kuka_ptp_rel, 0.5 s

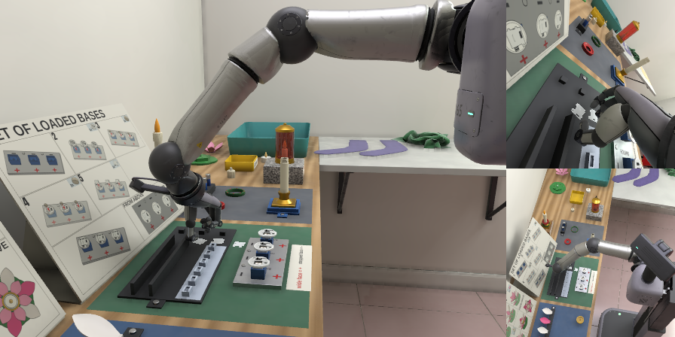R joints 98 5 21 63 120 71 -29, 527 -196 18, 0 0 -100, -35 -94 0, 16, tips 14 20 90, 14 60 91, 6 36 63, -8 34 56. Torso joints 812. Base. Camera 304 532 353, 16 -96 -25, -99 -16 -1

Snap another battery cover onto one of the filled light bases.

PTP_REL {A1 -1.07, A2 0.17, A3 -0.36, A4 -0.95, A5 -1.40, A6 -1.27, A7 -2.11}
